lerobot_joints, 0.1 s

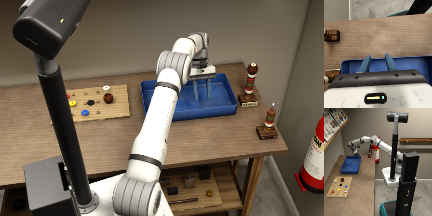R joints -52 59 56 -13 91 -24, 481 457 129, -9 -47 -88, -98 20 0, 42. Torso joints 551. Base. Camera -71 -582 1138, 25 69 -68, 93 -36 -2
{"j1.pos": -51.8, "j2.pos": 58.9, "j3.pos": 55.7, "j4.pos": -12.5, "j5.pos": 91.2, "j6.pos": -24.0, "grip.pos": 38, "t1.pos": 551.1, "forward.pos": 0.0, "left.pos": 0.0, "turn_left.pos": 0.0}

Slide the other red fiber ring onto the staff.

{"j1.pos": -54.5, "j2.pos": 59.7, "j3.pos": 54.5, "j4.pos": -6.8, "j5.pos": 93.6, "j6.pos": -12.7, "grip.pos": 38, "t1.pos": 551.1, "forward.pos": 0.2, "left.pos": 0.0, "turn_left.pos": 0.0}
